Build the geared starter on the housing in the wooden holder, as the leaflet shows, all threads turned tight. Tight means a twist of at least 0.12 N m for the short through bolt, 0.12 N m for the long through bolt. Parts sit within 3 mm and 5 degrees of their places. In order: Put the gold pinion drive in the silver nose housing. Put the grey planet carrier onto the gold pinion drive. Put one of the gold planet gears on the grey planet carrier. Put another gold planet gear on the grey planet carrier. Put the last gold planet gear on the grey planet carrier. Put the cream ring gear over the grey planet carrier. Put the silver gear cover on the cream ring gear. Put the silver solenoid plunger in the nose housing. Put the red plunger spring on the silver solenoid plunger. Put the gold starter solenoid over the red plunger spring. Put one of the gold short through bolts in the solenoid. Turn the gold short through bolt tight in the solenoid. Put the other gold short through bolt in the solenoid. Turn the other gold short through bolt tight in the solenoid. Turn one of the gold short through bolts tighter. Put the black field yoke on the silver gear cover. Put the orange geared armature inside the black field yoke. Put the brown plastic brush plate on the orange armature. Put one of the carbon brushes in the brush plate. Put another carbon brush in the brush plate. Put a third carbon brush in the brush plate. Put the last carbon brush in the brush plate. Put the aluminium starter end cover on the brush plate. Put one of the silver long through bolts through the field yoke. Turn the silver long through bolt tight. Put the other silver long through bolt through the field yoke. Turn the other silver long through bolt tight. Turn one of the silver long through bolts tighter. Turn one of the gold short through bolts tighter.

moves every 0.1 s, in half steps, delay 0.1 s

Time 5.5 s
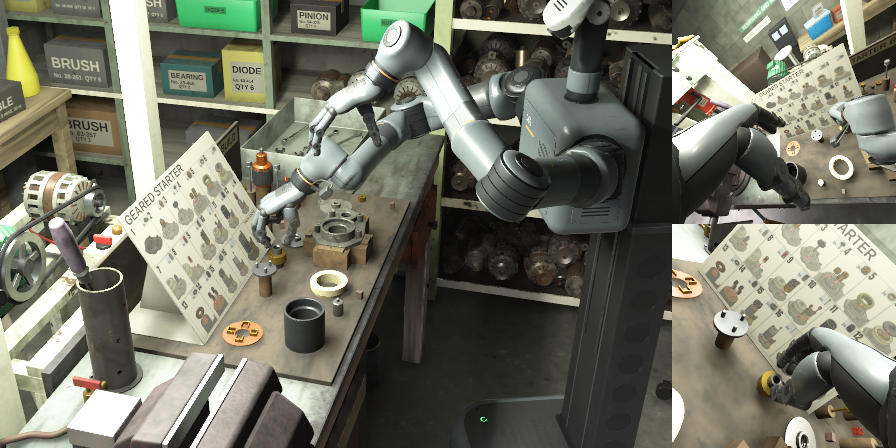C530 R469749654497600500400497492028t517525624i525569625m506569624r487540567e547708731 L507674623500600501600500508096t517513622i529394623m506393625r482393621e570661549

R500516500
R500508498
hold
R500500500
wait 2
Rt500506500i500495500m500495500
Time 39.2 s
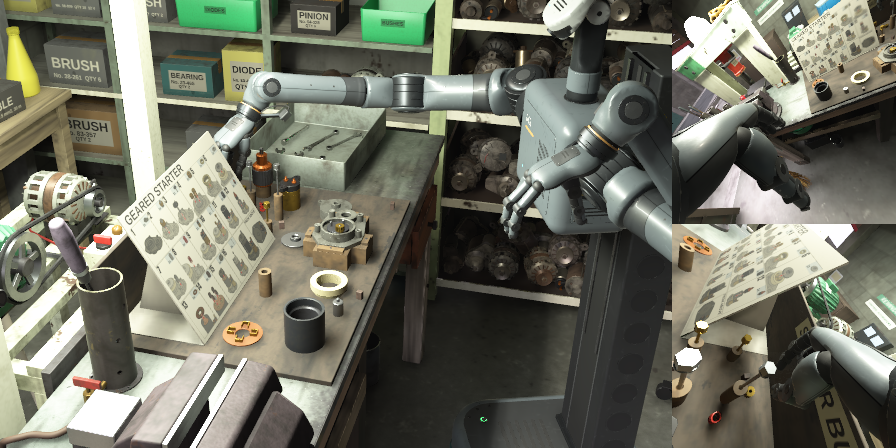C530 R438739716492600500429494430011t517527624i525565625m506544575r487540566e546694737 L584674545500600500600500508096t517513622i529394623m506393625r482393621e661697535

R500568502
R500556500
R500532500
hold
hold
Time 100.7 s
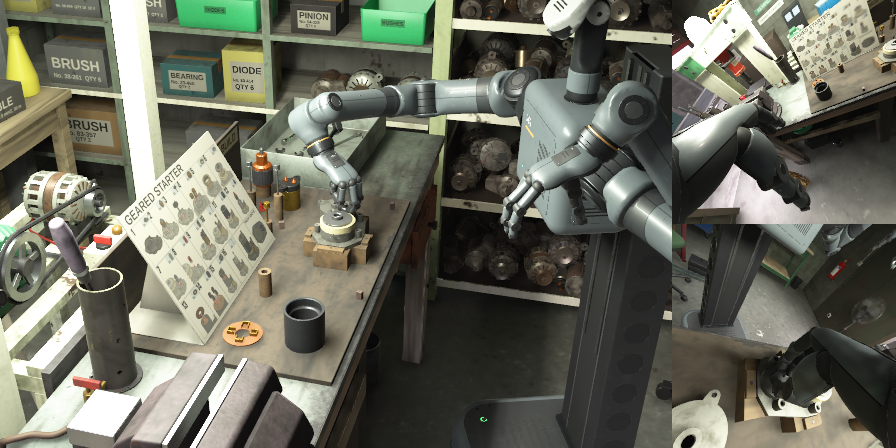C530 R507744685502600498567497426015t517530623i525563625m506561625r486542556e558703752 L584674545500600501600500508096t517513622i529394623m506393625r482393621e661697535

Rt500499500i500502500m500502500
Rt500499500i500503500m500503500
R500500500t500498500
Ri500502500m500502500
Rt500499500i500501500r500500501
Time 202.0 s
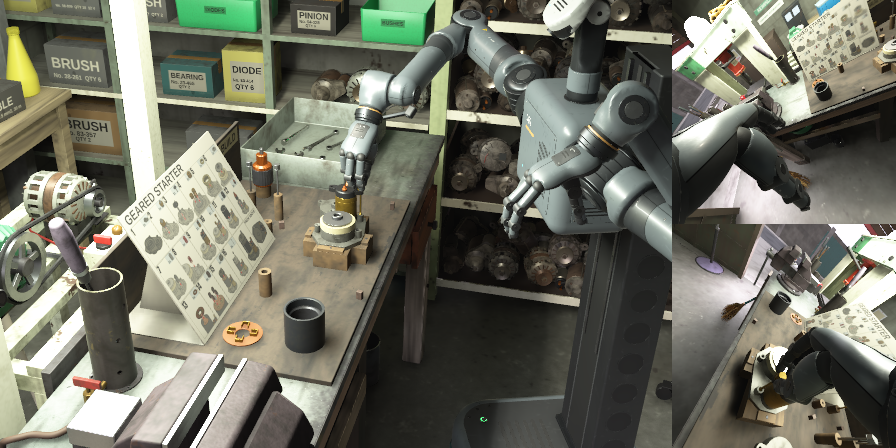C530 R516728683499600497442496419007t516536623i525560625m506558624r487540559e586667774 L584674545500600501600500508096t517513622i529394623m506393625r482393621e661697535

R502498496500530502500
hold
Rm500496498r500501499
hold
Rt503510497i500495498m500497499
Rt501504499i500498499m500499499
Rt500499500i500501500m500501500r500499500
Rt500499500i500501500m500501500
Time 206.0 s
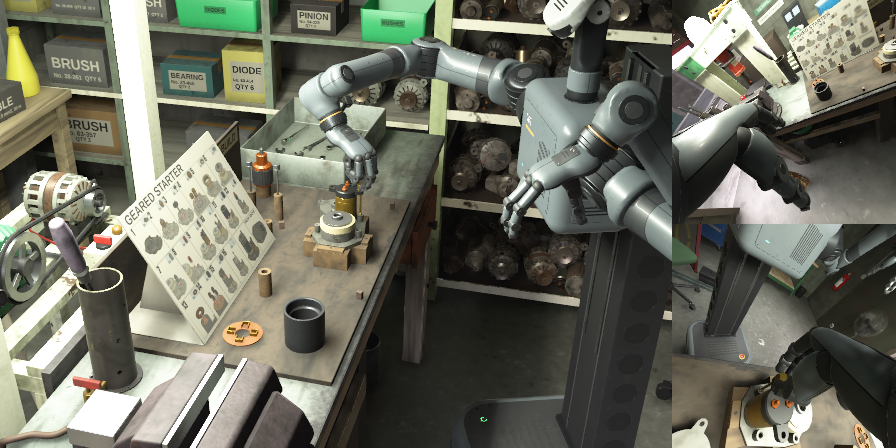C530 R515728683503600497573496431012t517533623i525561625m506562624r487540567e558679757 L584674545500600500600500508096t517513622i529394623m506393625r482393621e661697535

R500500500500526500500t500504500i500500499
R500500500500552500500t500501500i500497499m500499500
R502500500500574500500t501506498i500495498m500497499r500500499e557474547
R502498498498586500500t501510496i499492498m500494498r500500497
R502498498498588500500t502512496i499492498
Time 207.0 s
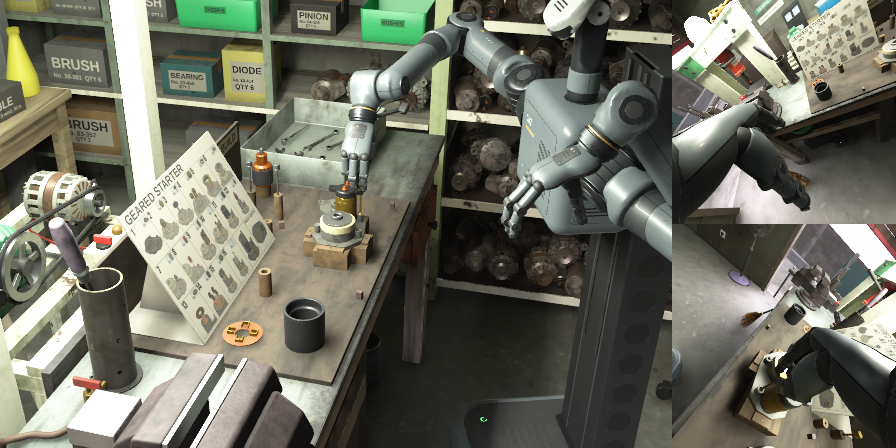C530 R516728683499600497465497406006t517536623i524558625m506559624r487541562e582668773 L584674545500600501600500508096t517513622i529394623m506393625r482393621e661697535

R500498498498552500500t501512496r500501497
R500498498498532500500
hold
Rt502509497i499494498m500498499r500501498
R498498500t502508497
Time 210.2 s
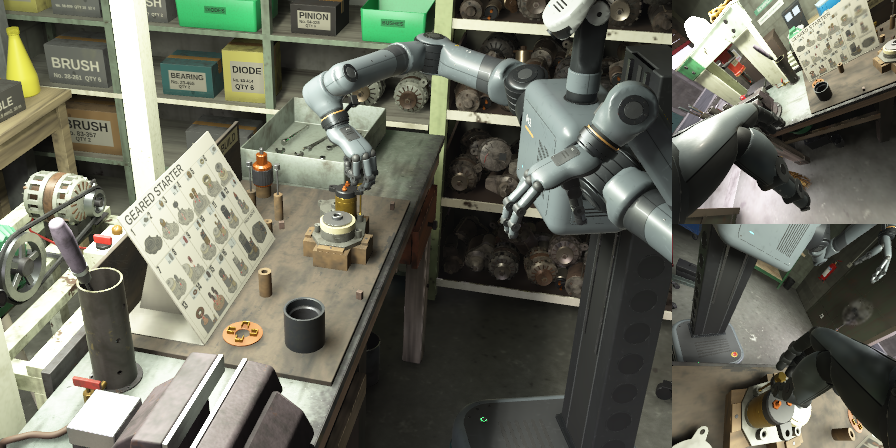C530 R515727683503600496567495426019t517529624i525565625m506564624r487540567e560677759 L584674545500600500600500508096t517513622i529394623m506393625r482393621e661697535

hold
hold
R500500500
hold
hold
Rt500505500i499494500m500495500
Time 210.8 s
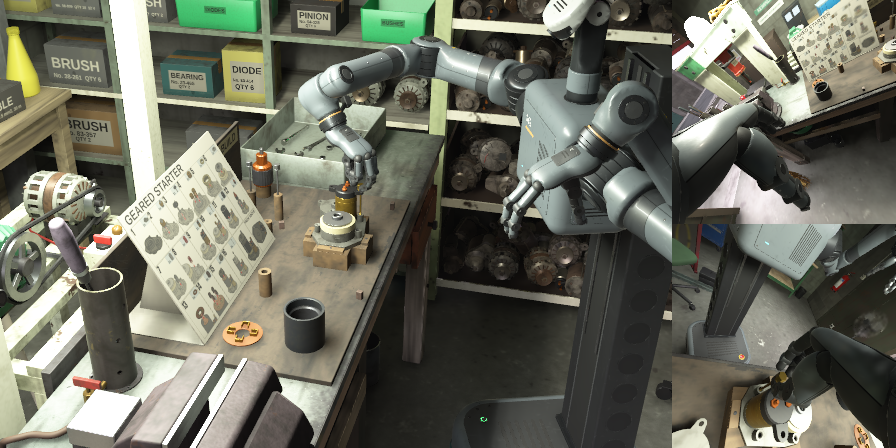C530 R515728683504600497573495432019t517529624i525565625m506564624r487540567e558678757 L584674545500600501600500508096t517513622i529394623m506393625r482393621e661697535

R500502502
Rt500505500i499493499m500495500
R500500500500502500500t500505500i500497499m500499500
R500500500500512500500t500505500i500499500
R500500500500526500500t500503499i500497499m500498499
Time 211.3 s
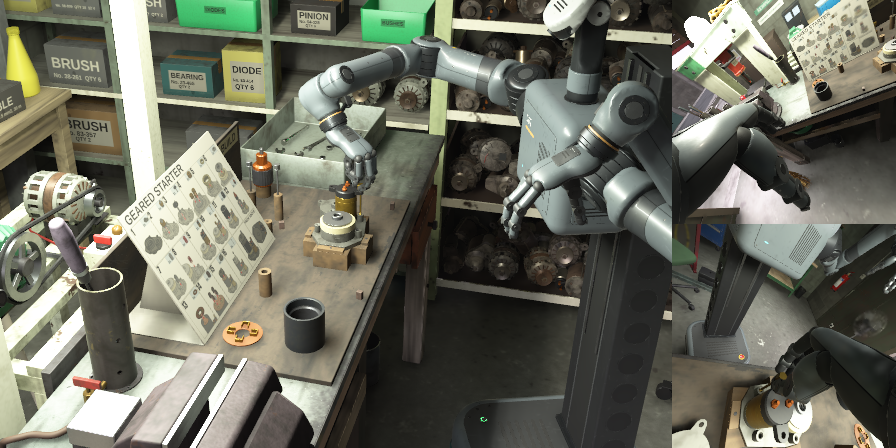C530 R515728683504600497572495430009t517534624i525560625m506560625r487540567e558678757 L584674545500600501600500508096t517513622i529394623m506393625r482393621e661697535

R502500500500552500500t501507497i500494498m500495498r500500498
R504498500500576500500t502511495i499491497m500493497r500500497e559470549
R504498500500586502500t502512496i499493498
R502498500498588502500m500494497r500500497
R502498498498588500500r500500497
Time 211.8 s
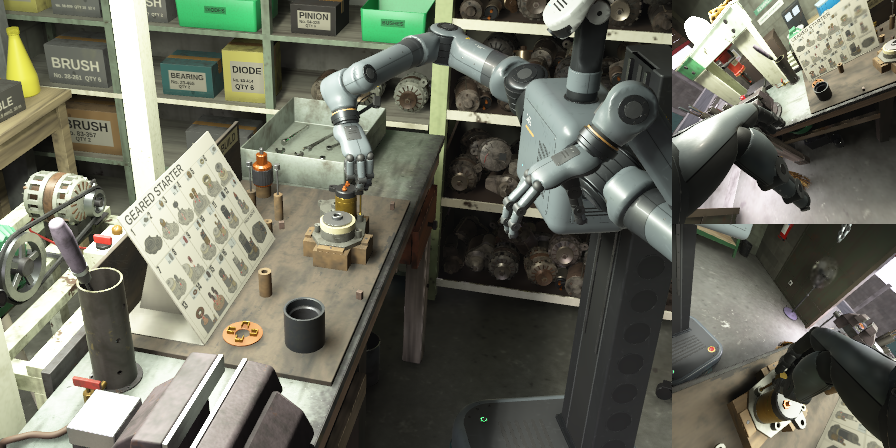C530 R516728683501600497520497402006t517536623i524558625m506559624r487540564e569673767 L584674545500600501600500508096t517513622i529394623m506393625r482393621e661697535

R502498500500586500500
R500498500500582500500r500500497
R500498498498578500500
R502498498498568502500
R500498498498554502500m500494498r500501497
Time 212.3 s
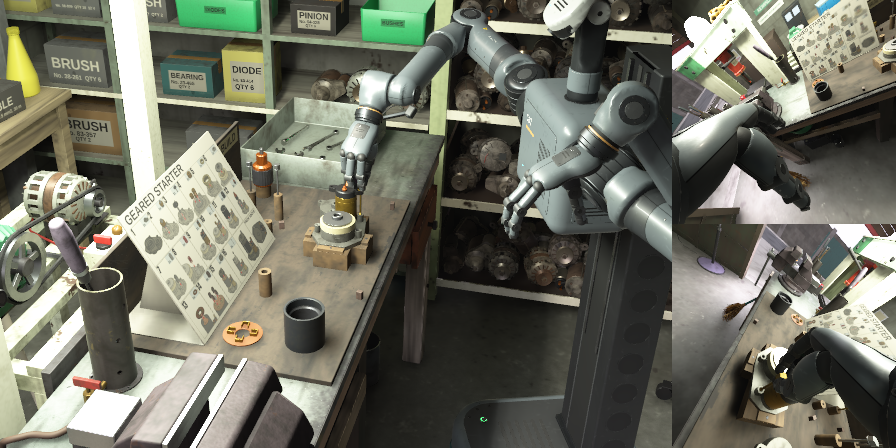C530 R516728683499600497447497415006t517536623i524558625m506559624r487540560e584666773 L584674545500600501600500508096t517513622i529394623m506393625r482393621e661697535

R500498498498532500500
hold
Rm500495498r500501499
Rt501507498i500496499m500496499
Rr500501499
Rt501503499i500498499m500498499
R500498500t500501500i500500499m500500499r500499500
Rt500499500i500501500m500501500r500499501
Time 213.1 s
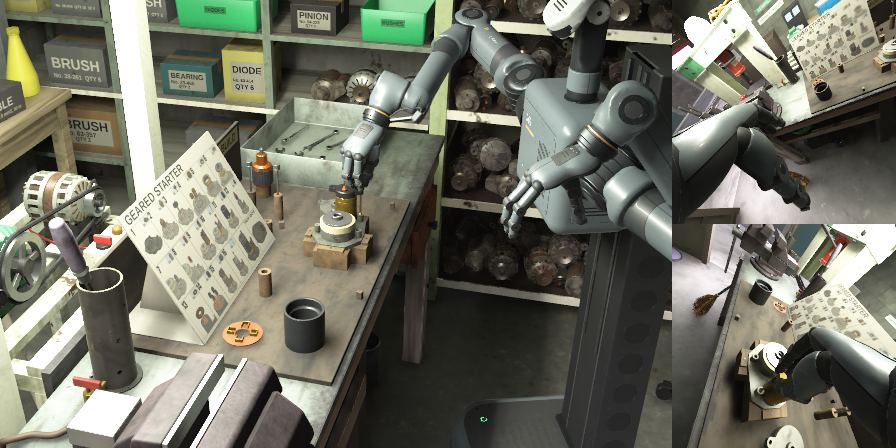C530 R516728682498600496432496427007t516535623i524558625m506559625r486542556e586666774 L584674545500600500600500508096t517513622i529394623m506393625r482393621e661697535

Rt500499500i500502500m500502500
Rt500498500i500502500m500502500
Rt500497500i500504500m500504500
Rt500496500i500505500m500504500r500499504
R500500500500502500500r500499505
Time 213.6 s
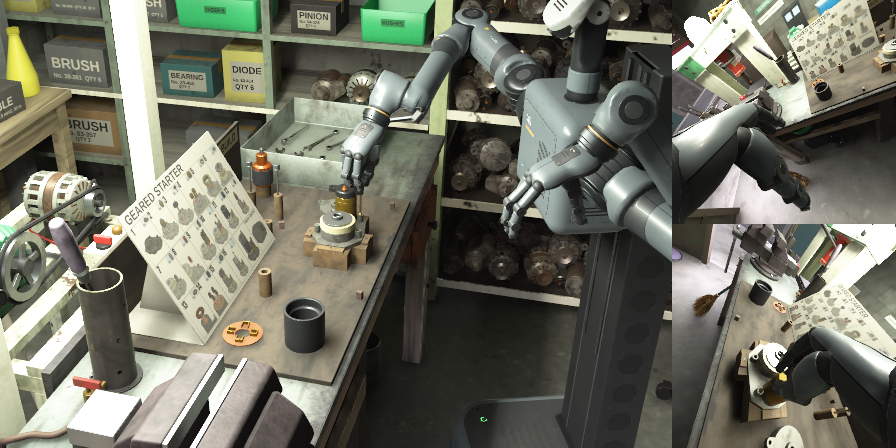C530 R516727682497600496432496427014t516532624i525562625m506563625r487541557e586666774 L584674545500600500600500508096t517513622i529394623m506393625r482393621e661697535

Rt501498500m500501500r500499506
Rr500500506
hold
hold
R500500500500492500500r500500501
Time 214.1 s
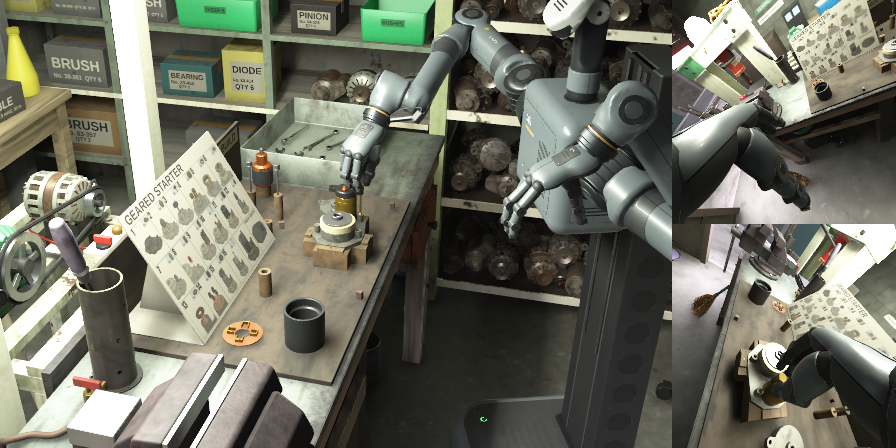C530 R516727682497600497431496427019t517530624i525565625m506565625r487540566e586666774 L584674545500600500600500508096t517513622i529394623m506393625r482393621e661697535

R500502500502480500500
R500502502502458500500
R498500504500438500500
R496498502500426500500
R496498500500416500500e450510479
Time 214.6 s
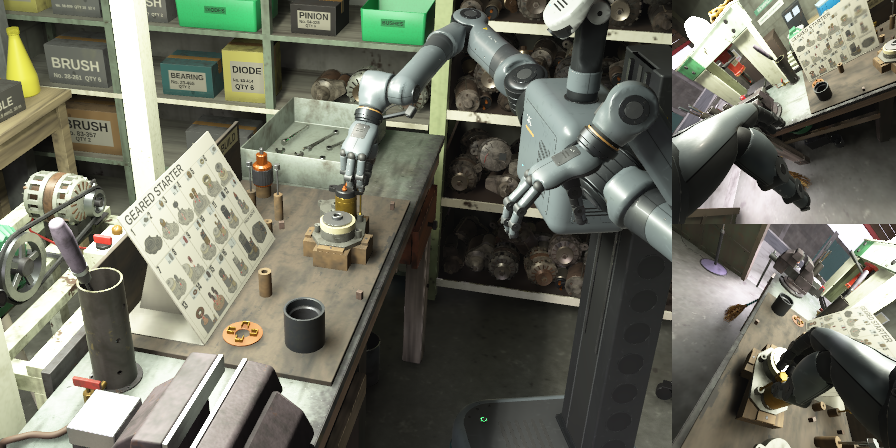C530 R516728683499600497461496408019t517529624i525565625m506565625r487540566e584666774 L584674545500600500600500508096t517513622i529394623m506393625r482393621e661697535

R498498498500412500500
R498498498500410500500
R498500500500412498500
R498500502500412498500
R498502502502420500500
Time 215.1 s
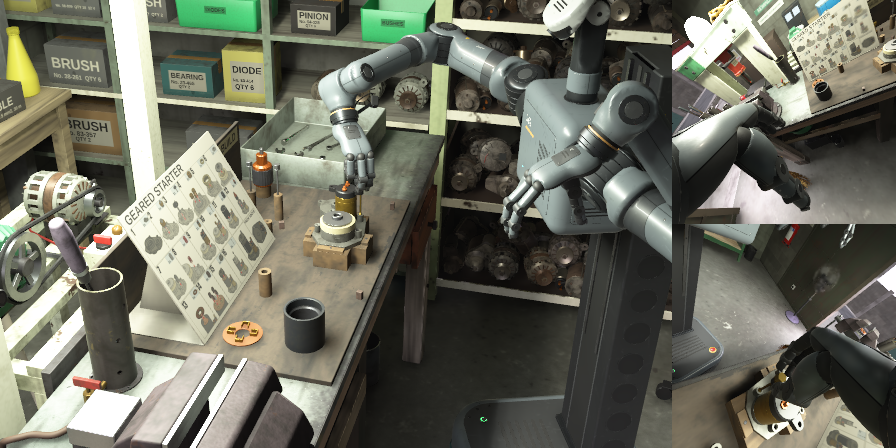C530 R515727683502600496547495412019t517529624i525565625m506565625r487540566e565674763 L584674545500600500600500508096t517513622i529394623m506393625r482393621e661697535

R498502500502438500500
R498500500502460500500
R500500502502482500500
hold
hold
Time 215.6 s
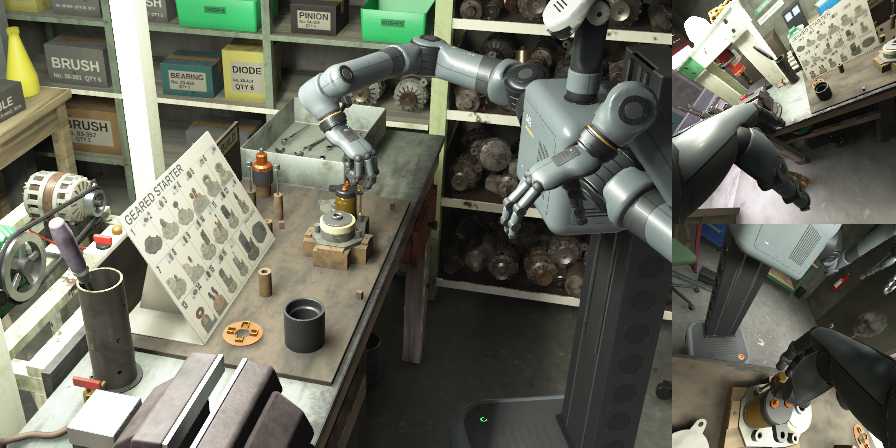C530 R515728683504600497573495431019t517529624i525565625m506565625r487540566e558678757 L584674545500600500600500508096t517513622i529394623m506393625r482393621e661697535

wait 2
Rt500505500i500495500m500495500
hold
Rt500505500i500495500m500495500
Rt500505500i499495500m500494500
R500500500500510500500i500499500m500499500e509488507
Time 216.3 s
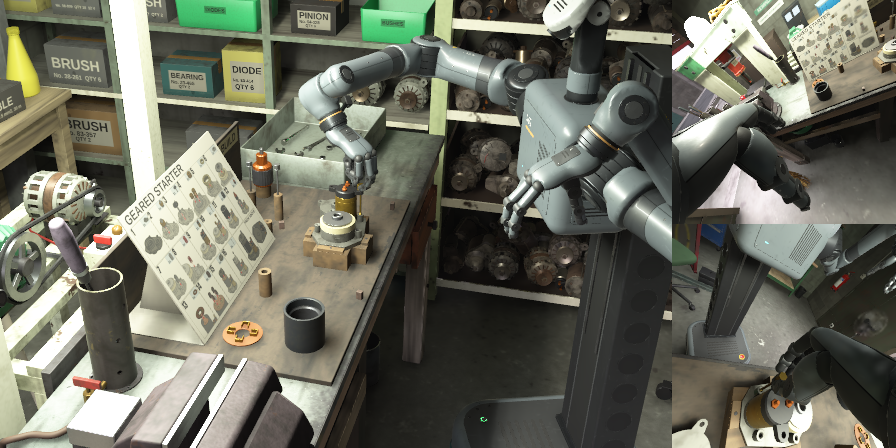C530 R515728683504600497572496431011t517534624i525561625m506560625r487540566e558678757 L584674545500600500600500508096t517513622i529394623m506393625r482393621e661697535

R500500500500526500500t500503499i500498499m500498499
R500500500500554500500t501508497i500496498m500497497r500500498
R502500500500576500500t501512495i499493497m500493496r500500497
R504500500498586502500t501512496m500494497
R504498500498588502500t501512496m500494498r500500497
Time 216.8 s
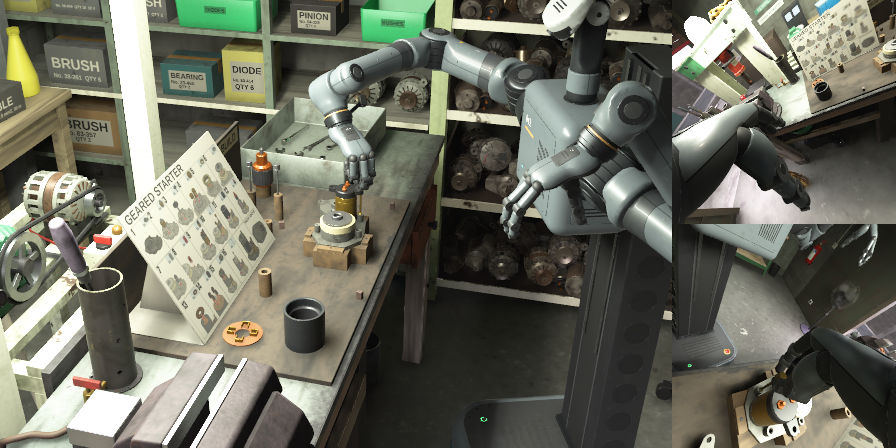C530 R515728683503600497543496410007t517535623i525559624m506559624r487540565e565674764 L584674545500600501600500508096t517513622i529394623m506393625r482393621e661697535

R504498500498588500500r500500497e570462536
R502500498500586500500t503512496
R502500498500584500500m500493497r500500497
R502498500498578500500
R502498498498566500500
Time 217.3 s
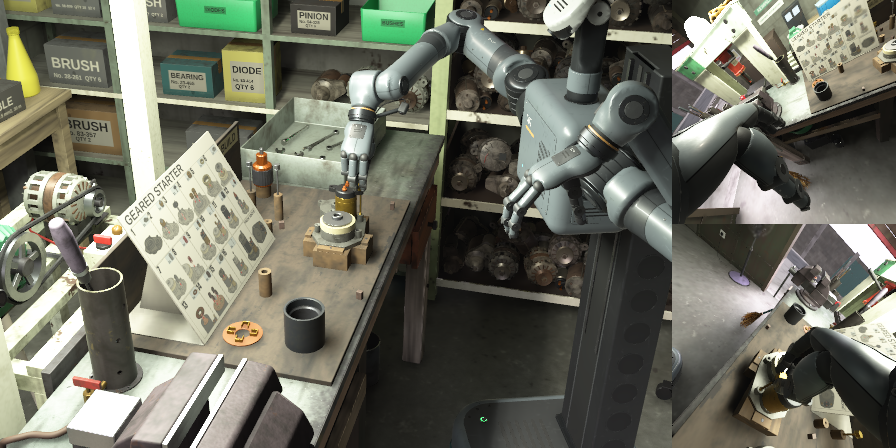C530 R516728683499600497465497406006t516536623i525558624m506559624r487540561e582666773 L584674545500600501600500508096t517513622i529394623m506393625r482393621e661697535

R500498498498552500500r500501498
R500498498500532502500
R500498498500514502500
Rr500501499
hold
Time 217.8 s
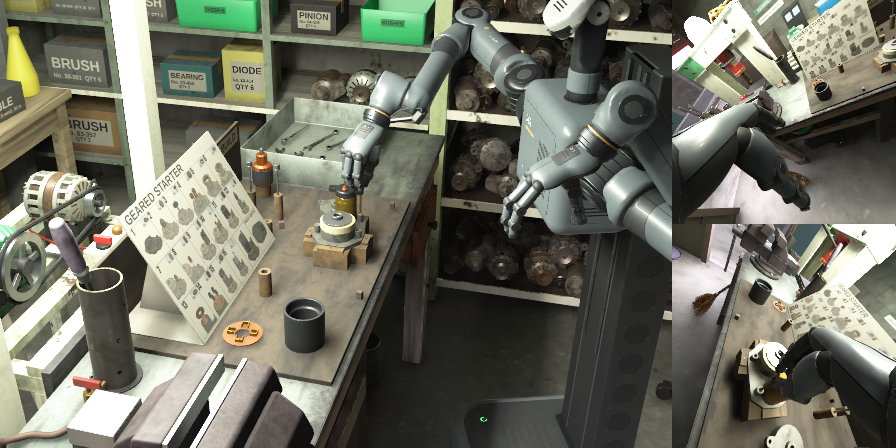C530 R516728682497600497432496427006t517536623i525558624m506559624r487541558e586666774 L584674545500600500600500508096t517513622i529394623m506393625r482393621e661697535

Rt502510497i500495499m500494498r500501499
Rt501505499i500498500m500497499
Rt500499500i500501500m500501500r500499501
Rr500499501
Rt500499500i500502500m500502500
Rt500499500i500502500m500502500
Rt500497500i500504500m500504500
Ri500502500
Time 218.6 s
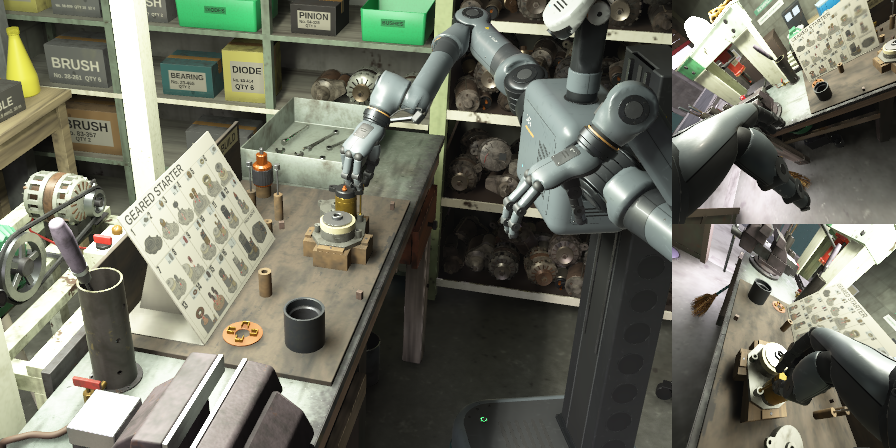C530 R516728682497600497432496427011t517533623i525560624m506561625r487541558e586666774 L584674545500600500600500508096t517513622i529394623m506393625r482393621e661697535

Rr500500501
Rt500498500i500501500r500499505
Rm500501500r500499505
Ri500502500r500499506
Rt500499500r500500504
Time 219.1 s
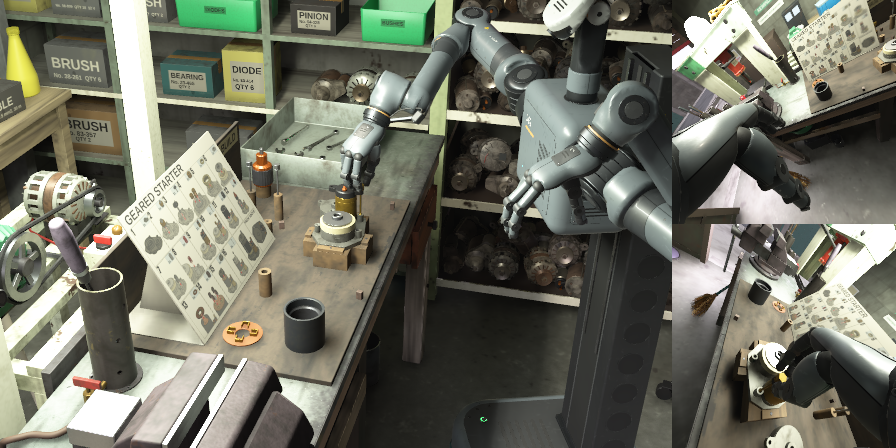C530 R516728682497600497432496427017t517530623i525563624m506564625r487540562e586666774 L584674545500600500600500508096t517513622i529394623m506393625r482393621e661697535

R500500500500492500500r500500503
R500500500500480498500r500500502
R500500502502460498500
R498502504502438500500
R498500502500424500500
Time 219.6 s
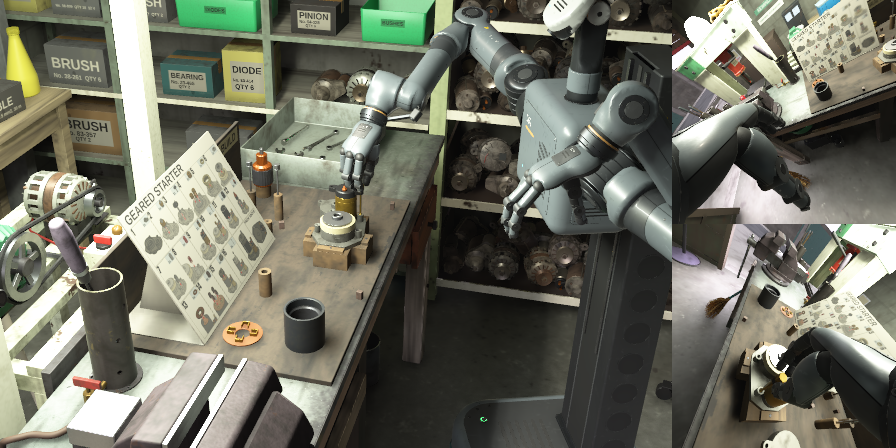C530 R516728683498600497444497417019t516529623i525564624m506565625r487540566e585666774 L584674545500600500600500508096t517513622i529394623m506393625r482393621e661697535

R496498500500418500500
R498498500500412500500e439520474
R498500500500410500500
R498500500500410500500
R498502500500412498500
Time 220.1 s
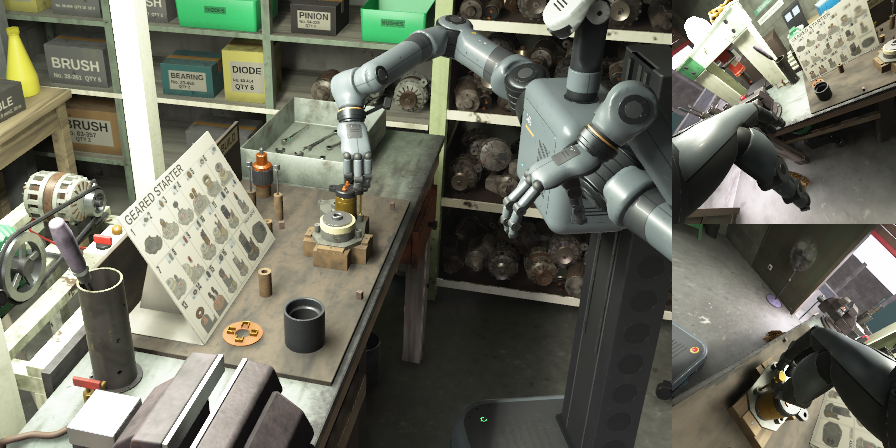C530 R516728683500600496516496401019t516529623i525564624m506565625r487540566e572670768 L584674545500600500600500508096t517513622i529394623m506393625r482393621e661697535

R496500500502420498500e437522450
R498500502502438500500
R500502502502460500500
R500502502502482500500
hold
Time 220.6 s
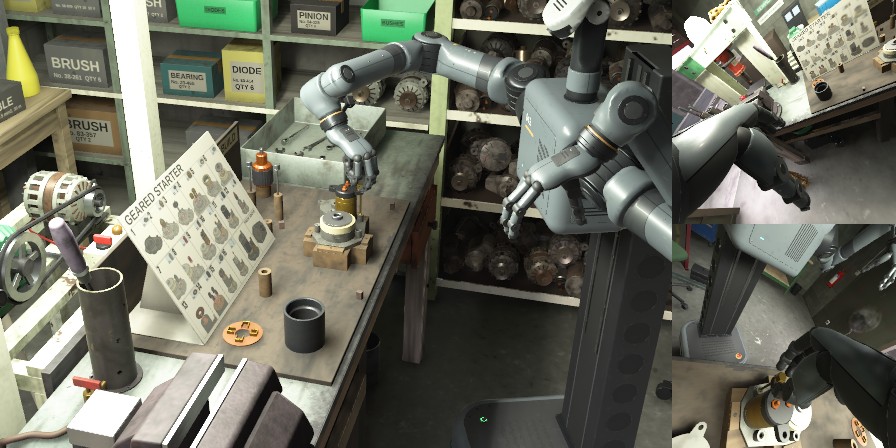C530 R515728683504600497571495430019t516529623i525564624m506565625r487540566e558676758 L584674545500600500600500508096t517513622i529394623m506393625r482393621e661697535

hold
R500500500
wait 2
Rt500504500i500496500m500494499
hold
Rt500504500m500495500
